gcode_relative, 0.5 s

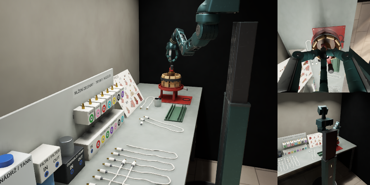R 317 -568 332, 0 1 -100, -77 64 0, 17, tips 0 -19 150, 14 8 150, -14 8 150. Base. Camera 175 1408 637, 20 -94 -29, -98 -21 -1

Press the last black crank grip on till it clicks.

G91 G1 X0.1 Y0.3 Z-12.5 A0.0 B0.0 C0.0 S2.6
